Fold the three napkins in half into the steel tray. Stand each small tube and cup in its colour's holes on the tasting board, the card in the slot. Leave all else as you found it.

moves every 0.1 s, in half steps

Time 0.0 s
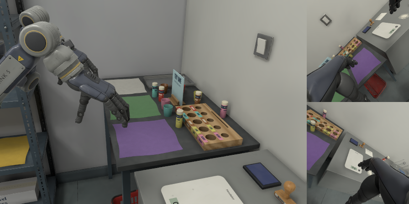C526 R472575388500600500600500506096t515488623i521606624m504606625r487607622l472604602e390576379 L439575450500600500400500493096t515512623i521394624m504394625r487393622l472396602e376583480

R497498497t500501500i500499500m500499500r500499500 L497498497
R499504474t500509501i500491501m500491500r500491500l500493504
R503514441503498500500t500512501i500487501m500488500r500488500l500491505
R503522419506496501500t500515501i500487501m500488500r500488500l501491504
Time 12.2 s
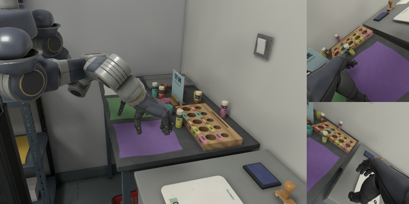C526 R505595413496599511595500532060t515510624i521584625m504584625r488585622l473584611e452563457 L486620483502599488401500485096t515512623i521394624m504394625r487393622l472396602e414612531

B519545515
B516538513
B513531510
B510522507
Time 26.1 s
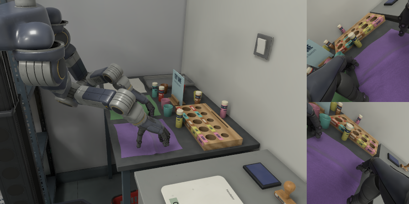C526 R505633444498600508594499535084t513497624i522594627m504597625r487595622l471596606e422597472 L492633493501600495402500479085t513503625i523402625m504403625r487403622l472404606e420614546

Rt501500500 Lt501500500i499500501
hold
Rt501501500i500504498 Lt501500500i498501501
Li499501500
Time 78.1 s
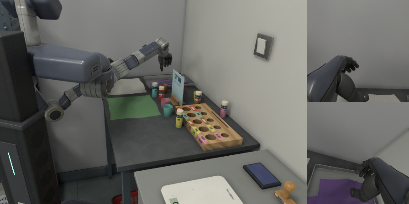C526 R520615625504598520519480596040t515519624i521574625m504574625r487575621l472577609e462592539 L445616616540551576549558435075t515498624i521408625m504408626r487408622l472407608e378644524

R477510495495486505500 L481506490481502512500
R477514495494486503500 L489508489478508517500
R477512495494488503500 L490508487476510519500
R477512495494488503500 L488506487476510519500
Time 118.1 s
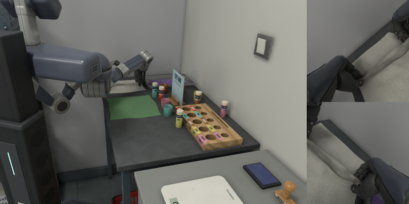C526 R483639614502600505467496594017t516528625i521560626m504561625r488560622l472564610e442609535 L435637603508599511508511401000t514463625i521449626m504449626r488453622l472451609e385636530

Rt499506500i500494500m500495500r500495500l500494500
R498506500t499507500i500493500m500495500r500495500l500493500
Rt499509499i500493499m500495500r500495500l501493500
Rt500511499i500492498m500494500r500495500l501493499
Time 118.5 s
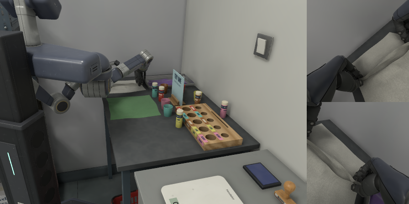C526 R483639614502600505467496594009t515530626i521552626m504555626r488554622l472556610e442609535 L435637603508599511508511401000t514463625i521449626m504449626r488453622l472451609e385636530

Rt500506498m500494499r500495500l500493499
Rm500494499r500495500
Rt500509498i499500500m500499500
Rt500515497i499498499m500500499
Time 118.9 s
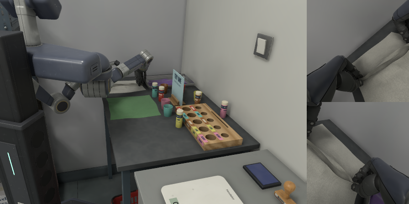C526 R483639614502600505467496594003t515530626i521548625m504549625r488548622l472549609e442609535 L435637603508599511508511401000t514463625i521449626m504449626r488453622l472451609e385636530

Rt501519496i499496499m500499499
Rt501519495i500495498
Ri500494498
Rt501518494i500494497m500497498
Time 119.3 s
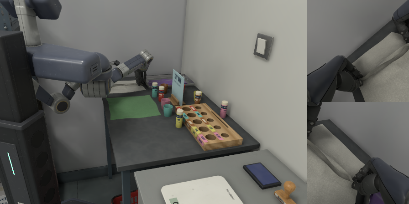C526 R483639614502600505467496594000t515534626i521548625m504550625r488547622l472549609e442609535 L435637603508599511508511401000t514463625i521449626m504449626r488453622l472451609e385636530

Ri499494497
hold
Rm501497499
hold
R498498500 L498494500
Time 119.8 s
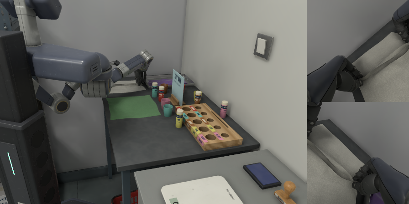C526 R483639614502600505467496594000t515536625i521549625m504550625r488547622l472549609e442609535 L435637603508599511508511401000t514463625i521449626m504449626r488453622l472451609e385636530

R496488500 L498486498
R498480500i499492497 L500482498
R498474498 L500480496
R500472496 L498480496
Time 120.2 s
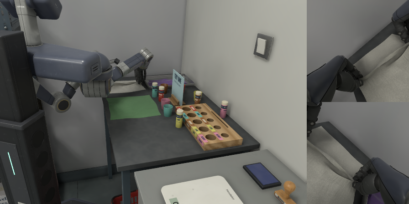C526 R483636614502600505467496594000t515537625i521550625m504550625r488547622l472549609e442607535 L435634603508599511508511401000t514463625i521449626m504449626r488453622l472451609e386635531

R500474496 L498480498
R500476498 L498482500
R498476500 L500482500
R498484498 L500488498
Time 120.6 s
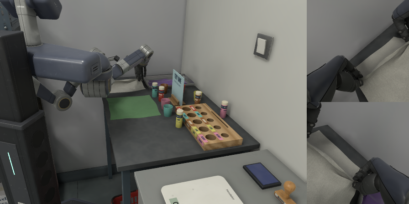C526 R483631614502600505467496594000t515537625i521550625m504550625r488547622l472549609e443605536 L435630603508599511508511401000t514463625i521449626m504449626r488453622l472451609e387633532

hold
hold
R498498498 L498498498
hold
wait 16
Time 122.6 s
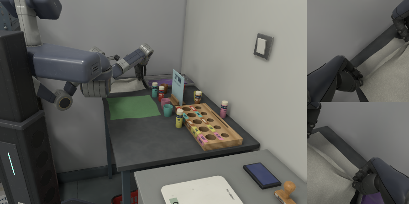C526 R483630614502600505467496594000t515537625i521550625m504550625r488547622l472549609e443605536 L435630603508599511508511401000t514463625i521449626m504449626r488453622l472451609e387633533

R500480500506506501500 L500482500506504497500
R502464504512512503500e486488502 L502466500511506495500
R502458504514514502500 L502460500513506494500
R502458504514514502500 L502460502513508494500
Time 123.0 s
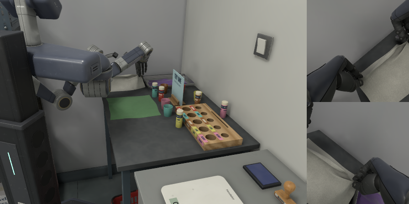C526 R483623615501599514475487596000t515537625i521550625m504550625r488547622l472549609e440603536 L436623604512598519505518402000t514463625i521449626m504449626r488453622l472451609e387633533

R502460504514514502500 L502460502513508494500
R502460504514514502500 L504460501515508494500
R502458504514514500500 L504460501515508494500
R505460505514514500500 L504462501513506494500
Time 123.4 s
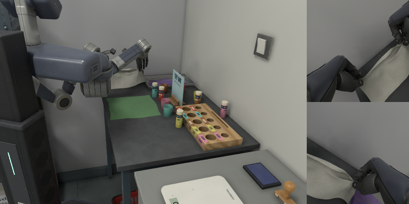C526 R484614617502597524485476596000t515537625i521550625m504550625r488547622l472549609e437602536 L438614605517594528500529404000t514463625i521449626m504449626r488453622l472451609e387633534

R517472510514514498500 L515472506513508492500
R530484512514514496500 L528486513515510492500
R536492514516514496500 L534492516515512492500
R536492516516512496500 L536492516517512490500
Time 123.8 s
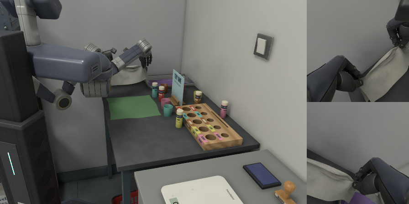C526 R491611621507594534495466594000t515537625i521550625m504550625r488547622l472549609e437603536 L444611608525590537494539408000t514463625i521449626m504449626r488453622l472451609e386633534

R536490516516512496500e506500501 L534490516517512490500
R536490516515512494500 L534490516515512490500
R534490516515512494500 L534490516515510490500
R534490516514514496500 L534490516517510492500
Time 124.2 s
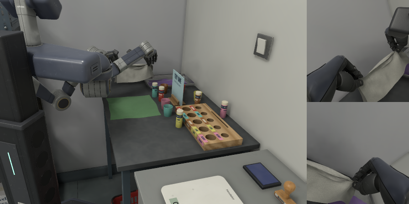C526 R499609625514589544502456590000t515537625i521550625m504550625r488547622l472549609e439604536 L453609613534583544490550414000t514463625i521449626m504449626r488453622l472451609e385634534

R534490514516514496500 L534492516517512492500
R536490514515512494500 L534492516515512490500
R536490516515512494500 L534490516515512490500
R536490516516514496500 L534490516517512490500
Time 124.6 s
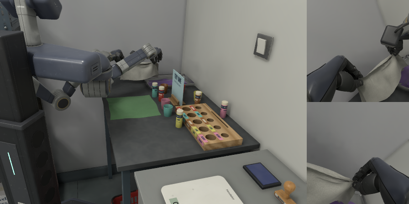C526 R508607629521583552509446584000t515537625i521550625m504550625r488547622l472549609e441605536 L461607617544575550486561422000t514463625i521449626m504449626r488453622l472451609e385634534

R534490516516514496500 L534490516517512490500
R534490516515512494500 L532492516515510492500
R536496516511510495500 L534496516511510493500
R538502515507508495500 L538500515505510493500
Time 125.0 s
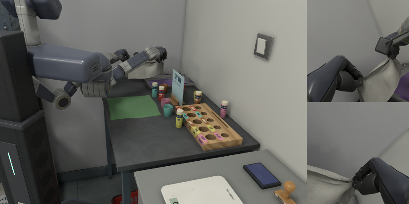C526 R516605633528577557514438577000t515537625i521550625m504550625r488547622l472549609e444606536 L470606621552567553483568429000t514463625i521449626m504449626r488453622l472451609e385633535

R538504515505508495500 L538502515501508496500
R538504513505508495500e527490505 L538504513501508496500
R538502513505506495500 L538502513501508496500
R538502513507506495500 L538502513501510496500
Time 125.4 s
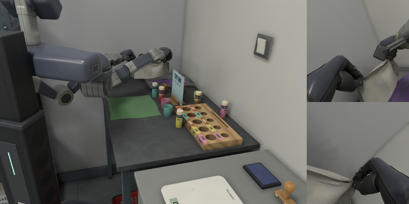C526 R526607637534574558515435574000t515537625i521550625m504550625r488547622l472549609e451604537 L479606625557565550481570431000t514463625i521449626m504449626r488453622l472451609e388628538

R538502513507508495500 L538502513501510494500
R538504515505508495500 L538504513501508494500
R538502515505506495500 L538502513500508496500
R538504513505506495500 L538502513500508496500
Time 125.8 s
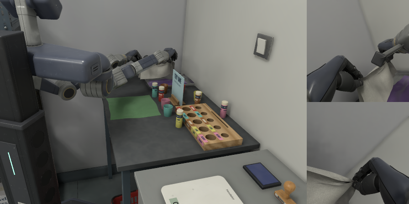C526 R535608641539571559517431571000t515537625i521550625m504550625r488547622l472549609e458603537 L488608628562563546479570432000t514463625i521449626m504449626r488453622l472451609e392622540

R538504513505508495500 L538502513501508496500
R538502515507508495500 L538502515501510496500
R538502515507506495500 L536502518501508496500
R536504512505506495500 L532502514501508496500
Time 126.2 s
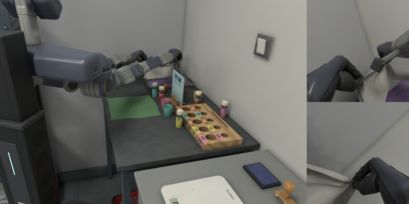C526 R544609645544567560519428567000t515537625i521550625m504550625r488547622l472549609e469600536 L497609632567561543476572434000t514463625i521449626m504449626r488453622l472451609e397611542

R521500506 L522500501
hold
hold
hold
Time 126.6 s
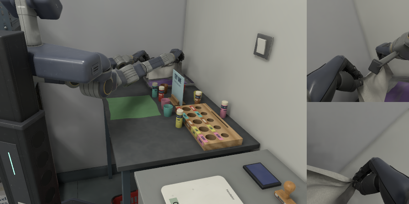C526 R546609646545566560519427566000t515537625i521550625m504550625r488547622l472549609e473599535 L500609632568560541476572435000t514463625i521449626m504449626r488453622l472451609e400606542

L494498497
hold
hold
R497496494
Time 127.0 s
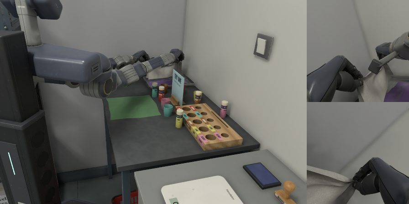C526 R546609646545566560519427566000t515537625i521550625m504550625r488547622l472549609e473599535 L500609632568560542476572435000t514463625i521449626m504449626r488453622l472451609e401606542

hold
hold
hold
hold
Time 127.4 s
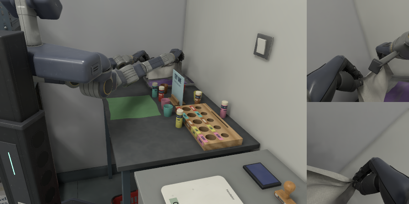C526 R546609646545566560519427566000t515537625i521550625m504550625r488547622l472549609e473599535 L500609632568560542476572435000t514463625i521449626m504449626r488453622l472451609e401606542

hold
R496498497
hold
R496500497 L494498497
R499516492500502498500 L495508493498502500500
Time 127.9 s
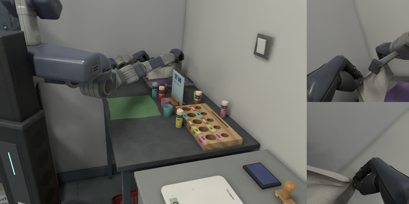C526 R546609646545566560519427566000t515537625i521550625m504550625r488547622l472549609e473599535 L500609632568560542476572435000t514463625i521449626m504449626r488453622l472451609e401606542

R501534488 L497518488496502499500
R502528484496504500500 L498514482490504497500
R505512477491506505500 L503506473486508498500
R505502473489508505500 L504504467483508496500
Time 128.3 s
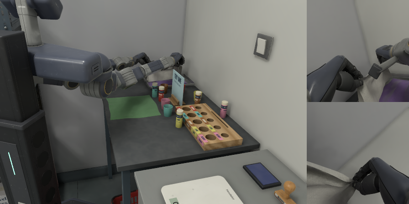C526 R547615643546568556521430568000t515537625i521550625m504550625r488547622l472549609e470601535 L501612629570562535474568431000t514463625i521449626m504449626r488453622l472451609e397608545

R508508469487510508500 L507506461479510494500
R510512467485510510500e483462512 L511508458479510496500e482496516
R510514467485508508500 L510514463481508496500
R508516469485508508500 L508518467481506494500
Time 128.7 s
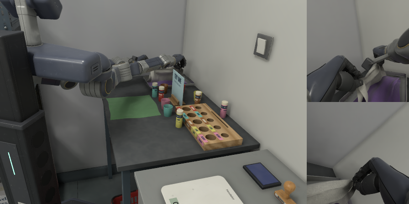C526 R549618636545576546530438573000t515537625i521550625m504550625r488547622l472549609e465595538 L503615621574564521472558423000t514463625i521449626m504449626r488453622l472451609e393609547

R508516469485508508500 L506520469481504494500
R509516471487510508500 L506520467483506496500
R507518473487510506500 L506520469486506498500
R507520475487512506500 L505522473486506500500
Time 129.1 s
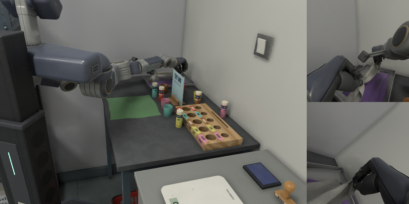C526 R551622631543583535539448576000t515537625i521550625m504550625r488547622l472549609e465594538 L506620615576564510471548417000t514463625i521449626m504449626r488453622l472451609e393611546

R509522473487512506500 L505526473486508500500
R507524475488512503500 L505524475488508499500
R505524477488512503500 L505522475492508501500
R506524479488512503500 L505522475492508501500
